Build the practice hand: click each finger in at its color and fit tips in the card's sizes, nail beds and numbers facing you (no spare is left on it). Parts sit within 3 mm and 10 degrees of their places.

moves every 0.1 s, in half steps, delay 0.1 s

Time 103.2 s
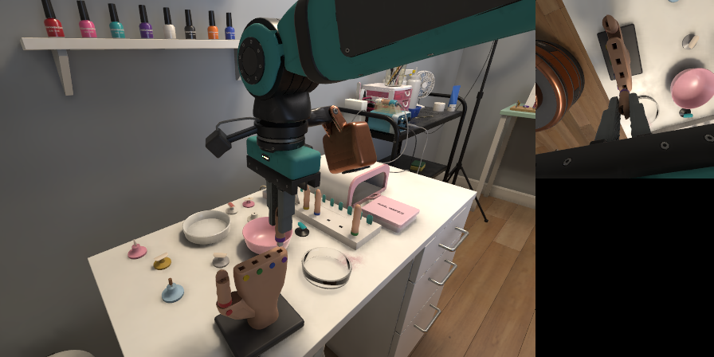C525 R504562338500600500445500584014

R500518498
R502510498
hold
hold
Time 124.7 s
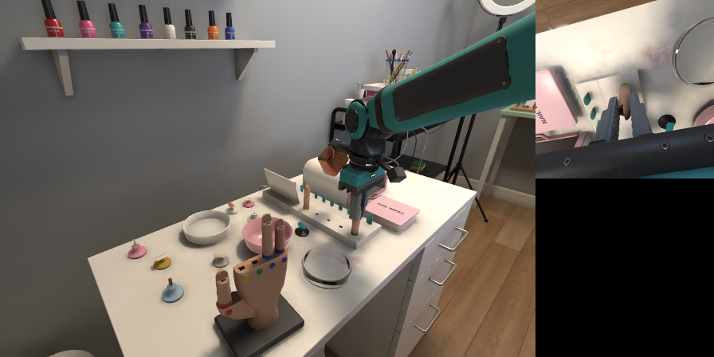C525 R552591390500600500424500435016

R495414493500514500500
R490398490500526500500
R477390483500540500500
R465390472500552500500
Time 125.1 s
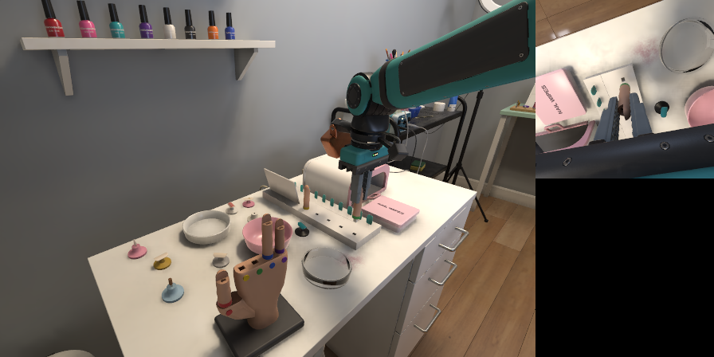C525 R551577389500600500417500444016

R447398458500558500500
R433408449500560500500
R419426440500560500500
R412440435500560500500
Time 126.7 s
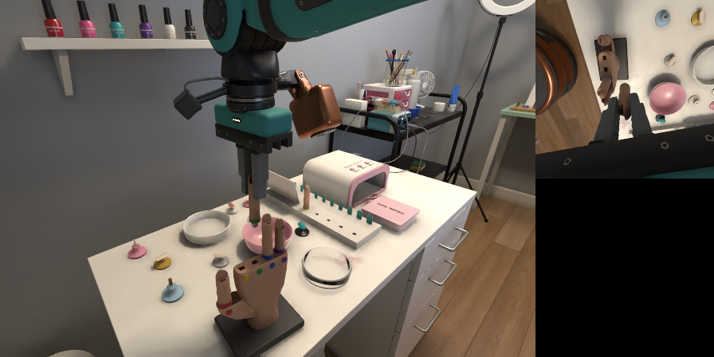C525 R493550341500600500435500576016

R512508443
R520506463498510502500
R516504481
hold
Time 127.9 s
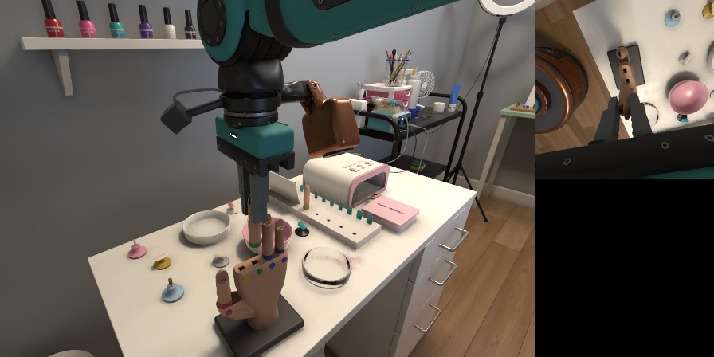C525 R495552331500600499445500583016

hold
R500504502
R497510505
R497520505
R497524504502500498500
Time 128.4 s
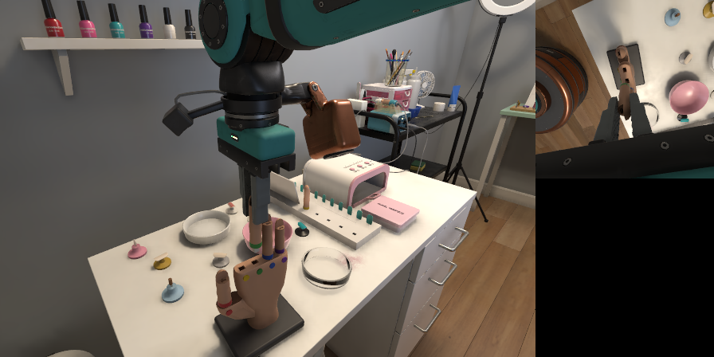C525 R495553331500600499445500583016

R500526502
R500526500
R500524500
R502520498
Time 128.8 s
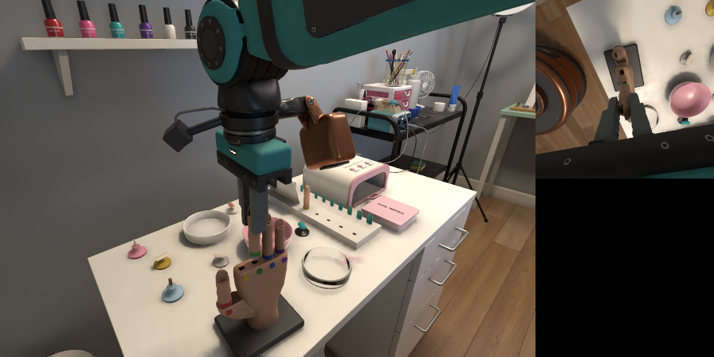C525 R494558332501600500445500583016

hold
R502502498
hold
hold
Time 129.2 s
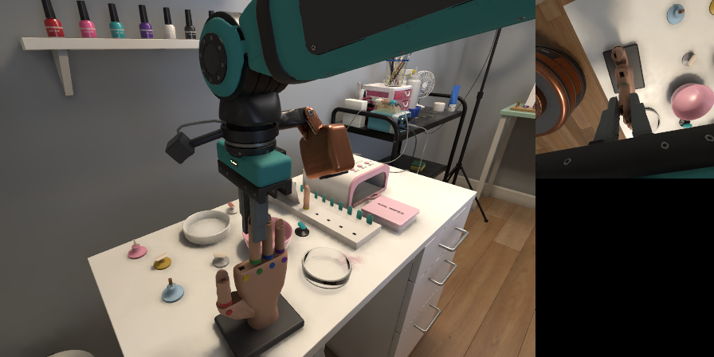C525 R495561332500600500445500583016

R500506500
R500514500
R500520498
R502524498
R502526498
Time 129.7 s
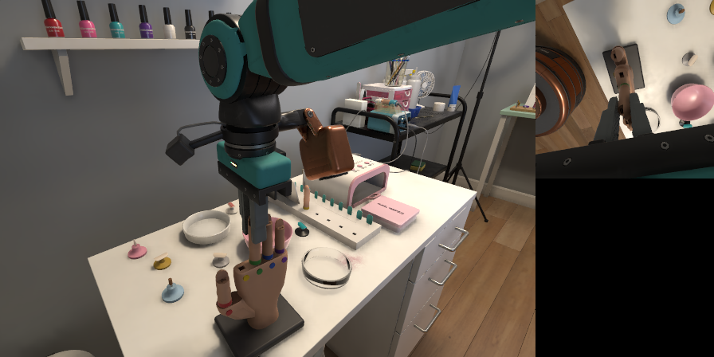C525 R494561332500600501445500583016

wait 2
R502516498
R502508498
R502500498
R502494498
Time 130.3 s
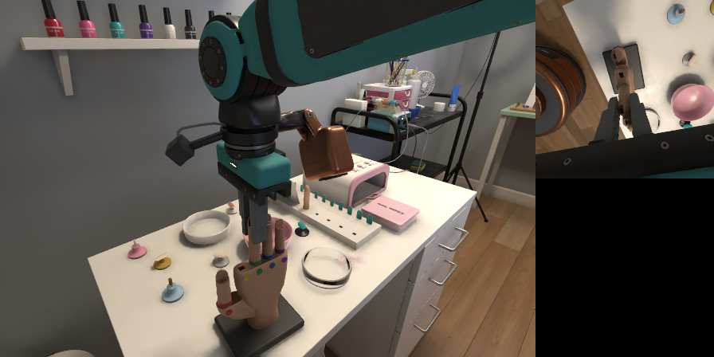C525 R494561332501600500445500583016

R502492498
hold
hold
R502496498
hold
hold
hold
R502498498
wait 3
R502498498500500500517
hold
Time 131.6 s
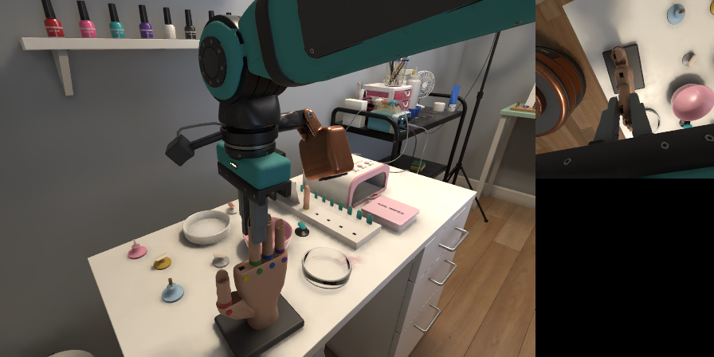C525 R494561332500600500445500583018

hold
hold
R500482500
R500464500
R500444498
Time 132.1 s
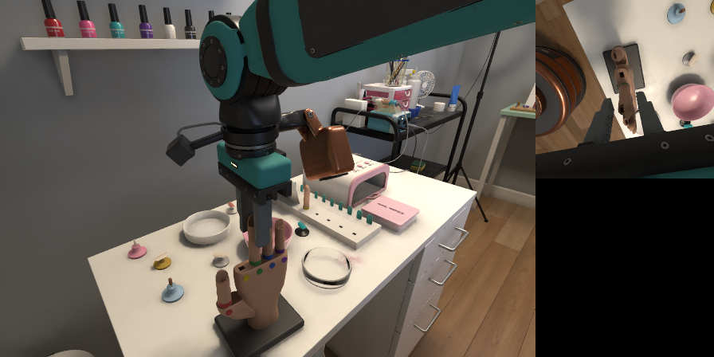C525 R494560332500600500445500583033

R504436501
R509442516500494500500
R515458538500484500500
R525482568500468500500
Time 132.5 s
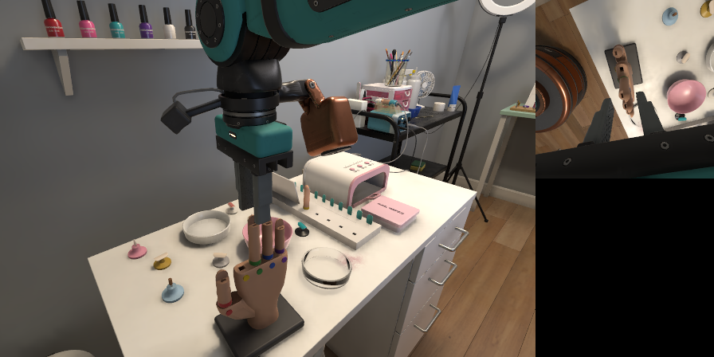C525 R495551333500600500444500583033

R532502592500452500500
R540518611500440500500
R543530617500434500500
R543536617500432500500
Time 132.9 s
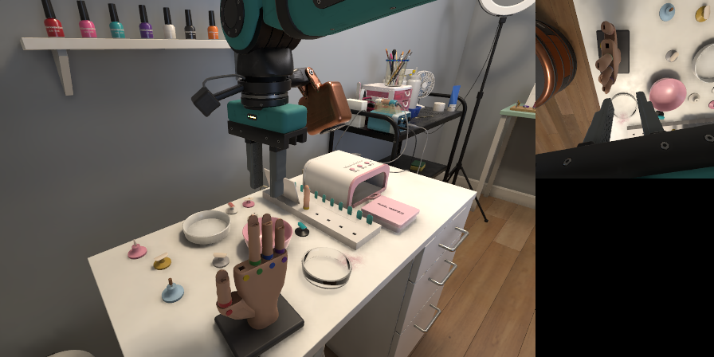C525 R500550347500600500425500566033

R543538617500432500500
R543542617502432500500
R543544617502432500500
R543546615502430500500
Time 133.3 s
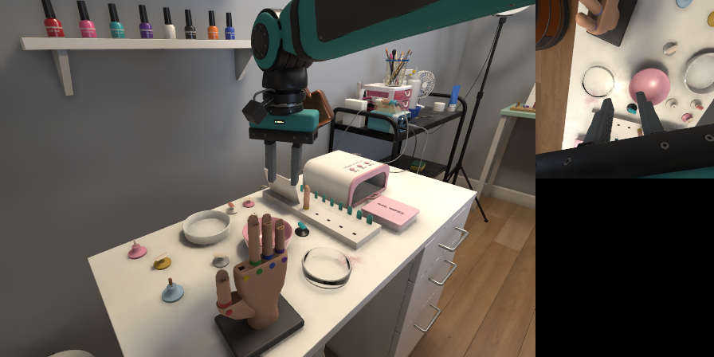C525 R508557369500600499404500529033

R541546615502430500500
R542548613500432500500
R542548613500432500500
R542548613502432500500
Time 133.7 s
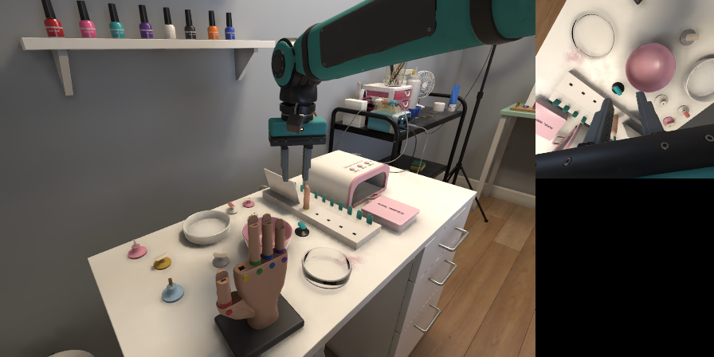C525 R515566390500600500401500487033

R540548613502432500500
R537546606502440500500
R533544595500448500500
R526532571500466500500
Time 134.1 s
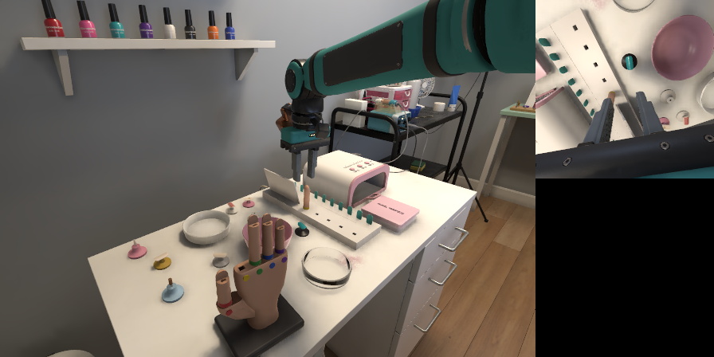C525 R523575410500600500414500448033

R519520547
R510508522
hold
R500498500502500500500
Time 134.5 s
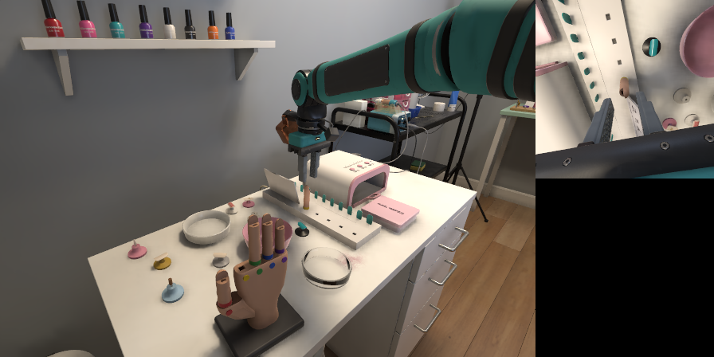C525 R527580420500600499423500436033

hold
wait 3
R498496498
R496496497
hold
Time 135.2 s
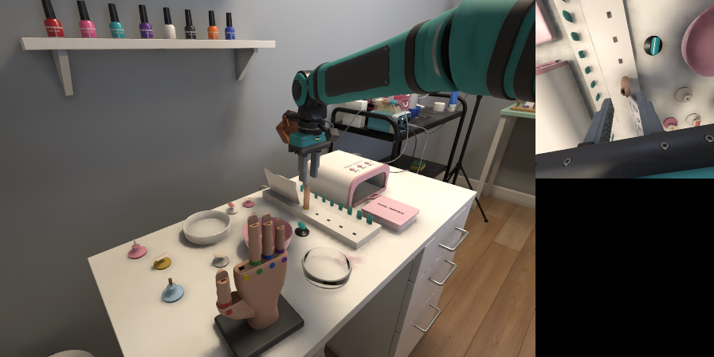C525 R527580421500600500423500436033

hold
hold
R500508498
R500524498
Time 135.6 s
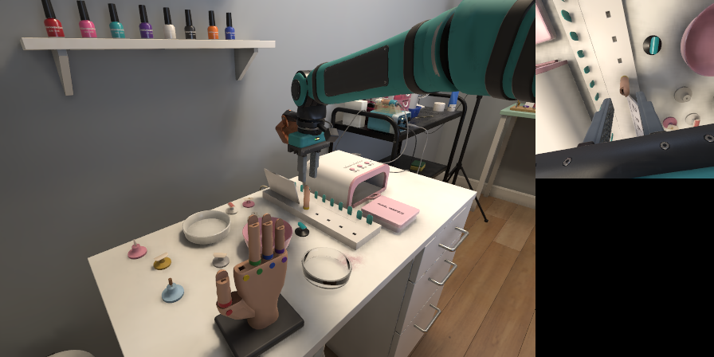C525 R526580421500600500423500436033

R501548496
R499562496
R499558496
R498544498
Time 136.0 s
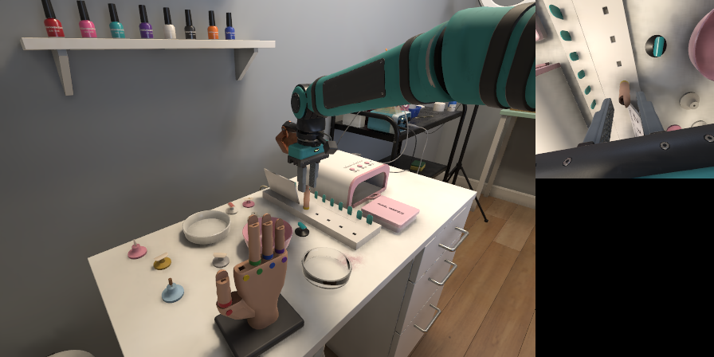C525 R526589420500600500423500436033

R500522498
hold
hold
R500498498500500500468
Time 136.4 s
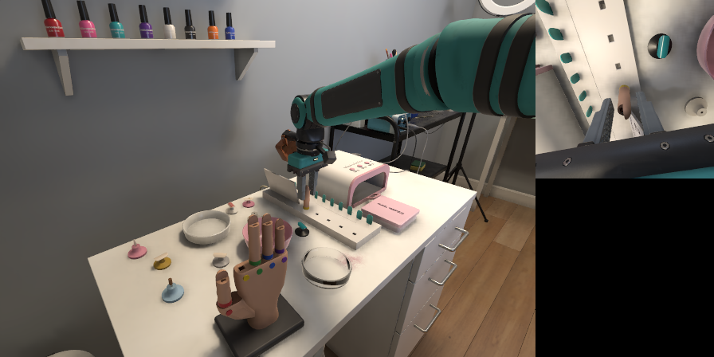C525 R526594421500600500423500436033

hold
hold
hold
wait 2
R500472498
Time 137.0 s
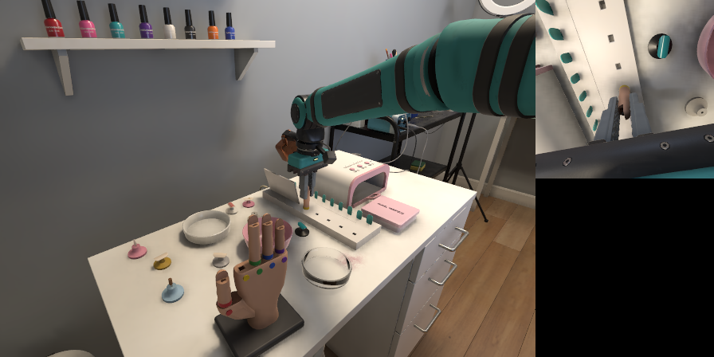C525 R526594421500600500423500436015

R499444496
R498412491500510500500
R495394485500520500500
R491388474500532500500
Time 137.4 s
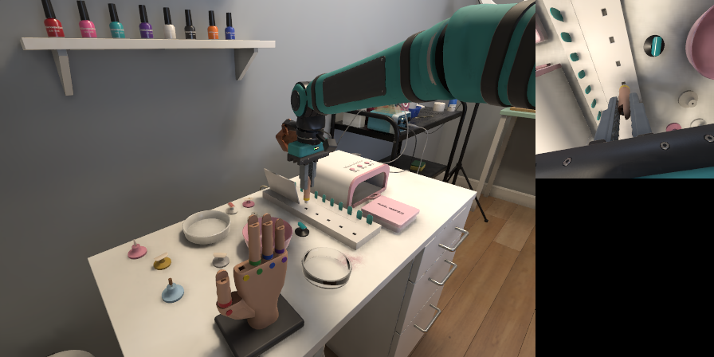C525 R526584420500600500421500438015

R484386458500540500500
R478394438500544500500
R472406421500546500500
R466424407500546498500
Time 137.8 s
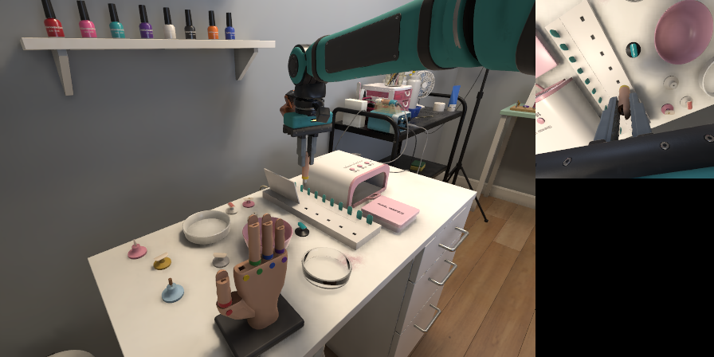C525 R523565412500600500409500459015

R462436398500546498500
R459446391500546500500
R460452389500546500500
R460456387500546500500
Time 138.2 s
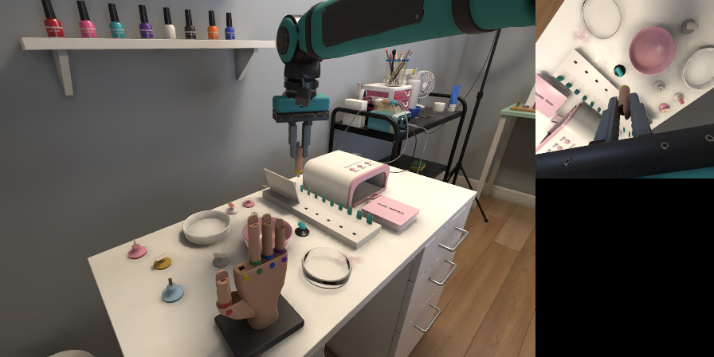C525 R516554395500600500401500487015

R458458387500546500500
R458458387500546500500
R458456387498546500500
R458456387498544502500
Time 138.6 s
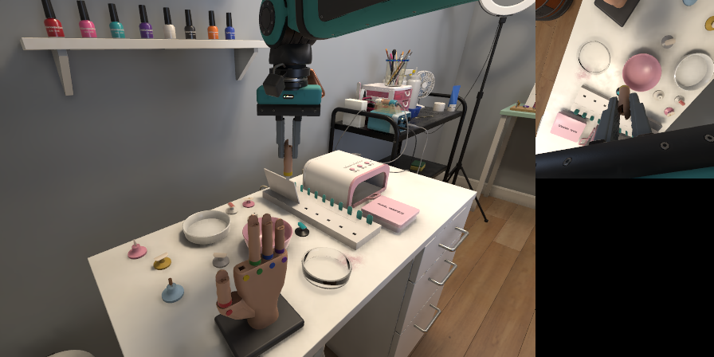C525 R508547375500600501401500516015

R458456389500544502500
R460458387500546500500
R458458387500546500500
R459462385498546500500
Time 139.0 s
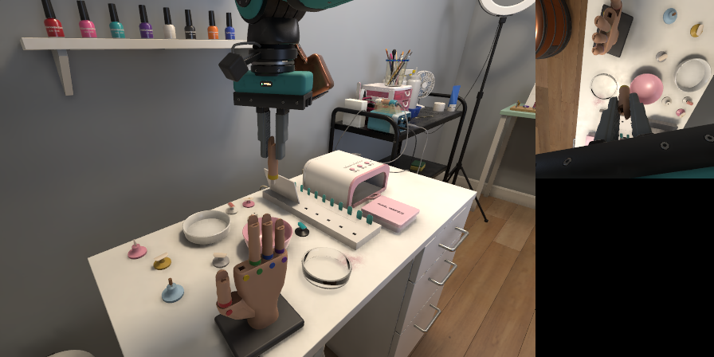C525 R501540355500600501410500543015

R458470387498544500500
R461486392498542500500
R465502403500540502500
R474526427500536502500
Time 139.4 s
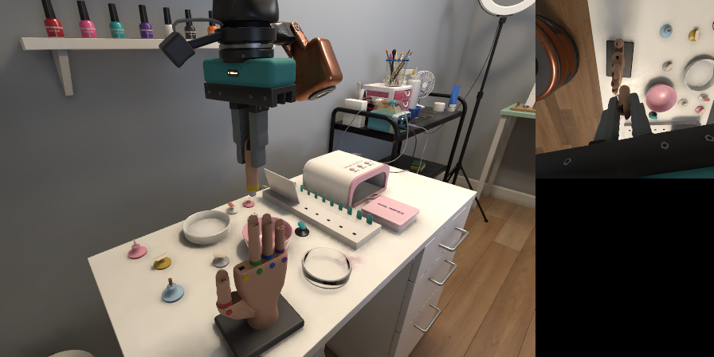C525 R493536336501600500425500566015

R484548452500532502500
R491572476498530500500
R496584489500528500500
R501572496500520500500
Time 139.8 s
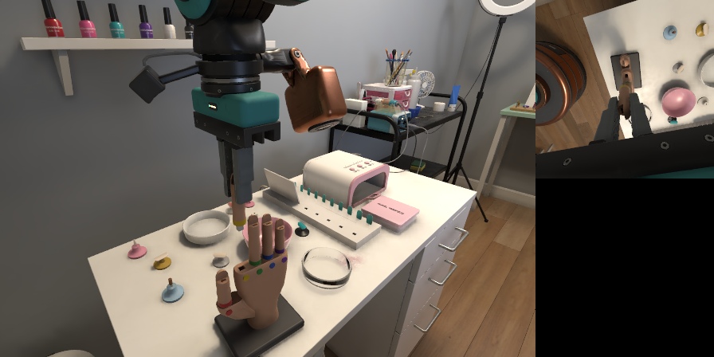C525 R490547328500600500441500581015

R502552498
R502526498
hold
hold
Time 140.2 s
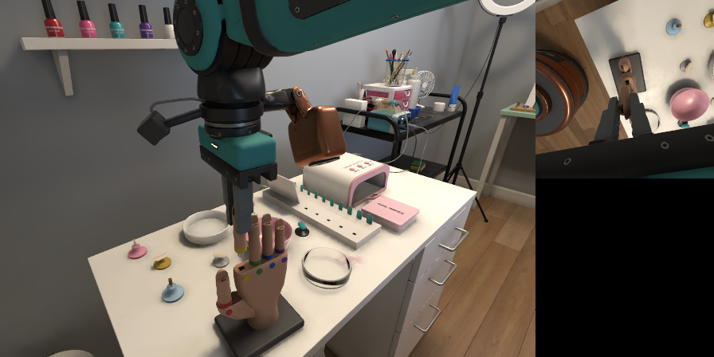C525 R490554327500600500445500583015

hold
hold
hold
R502498500
R504498501
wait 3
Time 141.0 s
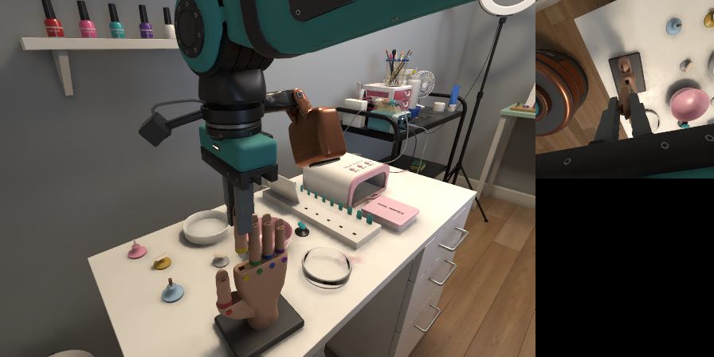C525 R490554328500600500445500583015

R500504502
R499512504500502500500
R499520506
R499524504
R500526502
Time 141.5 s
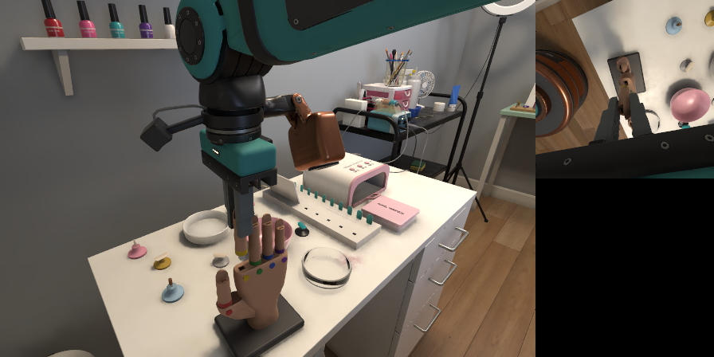C525 R490557328500600500445500584015

R500526500
R502522498
R502518498
R502510498
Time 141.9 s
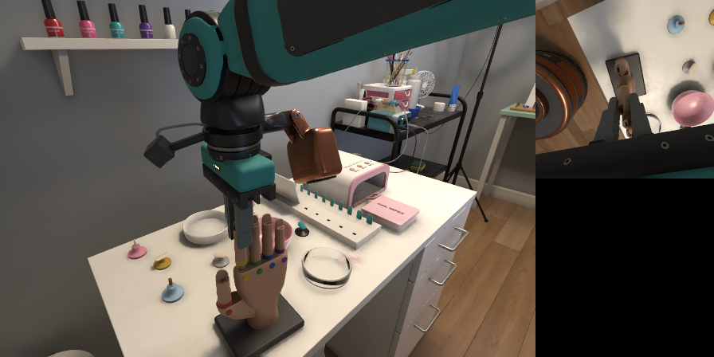C525 R490562329500600500445500584015

hold
hold
hold
R500506500
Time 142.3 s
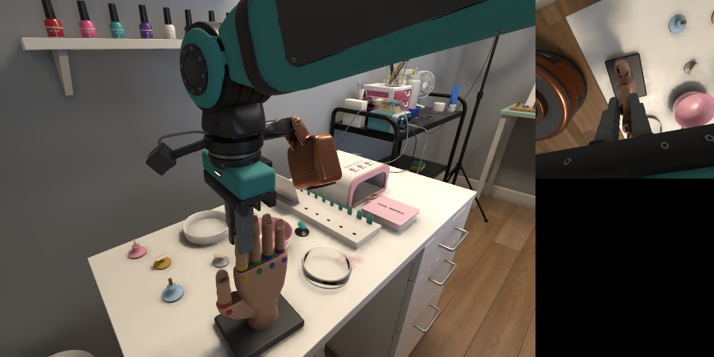C525 R490563329500600500445500584015

R500514500
R502520498
R502526498
hold
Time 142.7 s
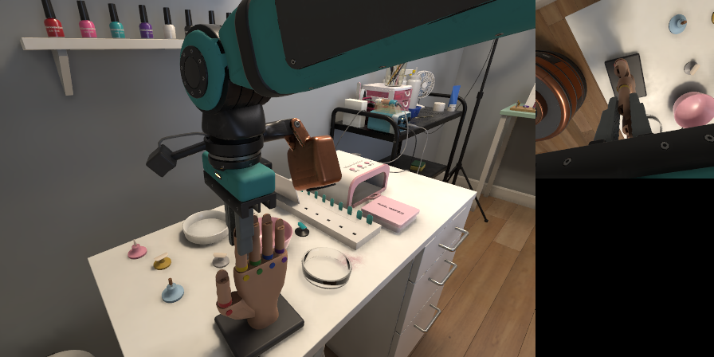C525 R490564329500600500445500584015

hold
hold
R502518498
R502510498
R502502498
R502494498
R502492498
hold
hold
R502496498
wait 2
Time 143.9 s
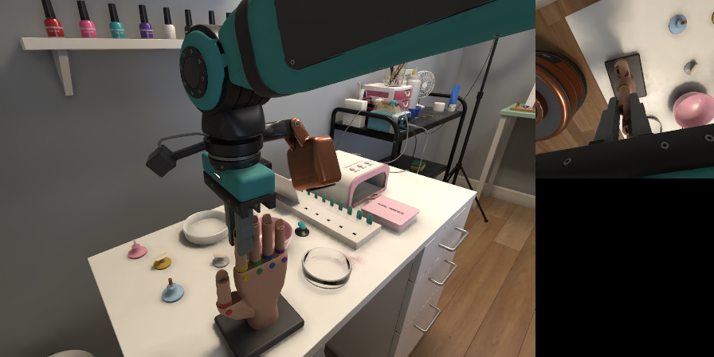C525 R490564329500600500445500584015

hold
R502498498
hold
hold
hold
R502498498500500500517
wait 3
